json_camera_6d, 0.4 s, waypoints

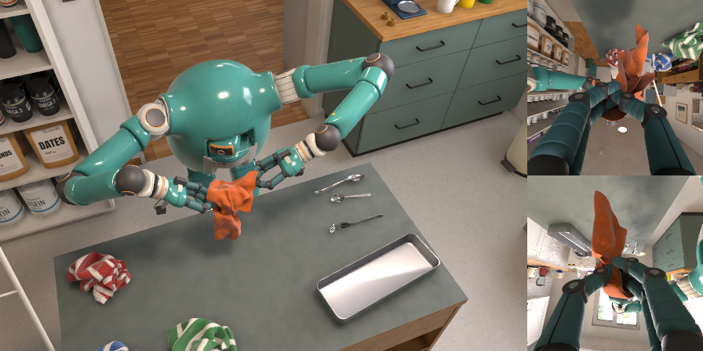R -141 72 1265, 77 26 59, -32 -64 70, 0, tips 0 -6 146, 12 4 147, -12 2 145. L -27 19 1292, -85 51 15, 32 72 -61, 0, tips 0 2 144, 12 -1 147, -12 -1 146. Base. Camera 2101, -1 -66 -76
{"right": {"position": [-0.141, 0.072, 1.265], "rotation": [-0.552, 0.728, 0.407, -0.322, -0.636, 0.702], "gripper": 0.000, "thumb": [0.000, -0.006, 0.146], "index": [0.012, 0.004, 0.147], "middle": [-0.012, 0.002, 0.145]}, "left": {"position": [-0.027, 0.019, 1.292], "rotation": [0.423, 0.469, 0.775, 0.323, 0.722, -0.612], "gripper": 0.000, "thumb": [0.000, 0.002, 0.144], "index": [0.012, -0.001, 0.147], "middle": [-0.012, -0.001, 0.146]}, "base": [0.000, 0.000, 0.000]}

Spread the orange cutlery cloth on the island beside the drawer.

{"right": {"position": [-0.141, 0.088, 1.284], "rotation": [-0.511, 0.727, 0.459, -0.324, -0.657, 0.680], "gripper": 0.000, "thumb": [0.000, 0.027, 0.122], "index": [0.012, -0.023, 0.130], "middle": [-0.012, -0.020, 0.132]}, "left": {"position": [-0.022, 0.011, 1.278], "rotation": [0.544, 0.389, 0.743, 0.325, 0.719, -0.614], "gripper": 0.000, "thumb": [0.000, -0.021, 0.129], "index": [0.012, 0.020, 0.135], "middle": [-0.012, 0.018, 0.135]}, "base": [0.000, 0.000, 0.000]}
